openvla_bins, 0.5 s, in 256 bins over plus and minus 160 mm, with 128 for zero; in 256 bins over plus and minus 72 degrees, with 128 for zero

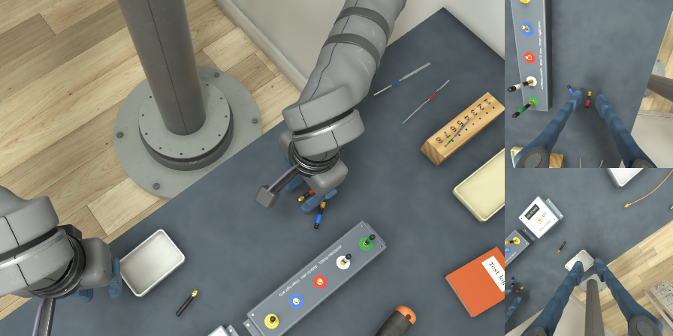R -206 160 652, 0 37 93, -99 14 -5, 22. L 83 40 804, 0 39 92, -58 -75 32, 30. Camera 821, 0 -37 -93

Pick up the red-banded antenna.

128 128 128 128 128 128 44 128 128 129 128 128 128 61
